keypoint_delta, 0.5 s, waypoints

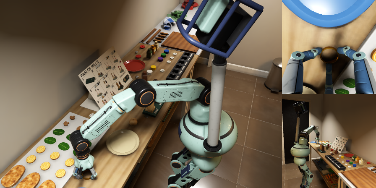R -279 1073 695, -1 100 0, -82 0 57, 51, tips 0 -31 147, 29 17 147, -31 18 147. Base. Camera 1088, -1 63 78, 100 1 0

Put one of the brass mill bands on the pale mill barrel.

R502490500485500510515500490t500512496i484491494m515491495
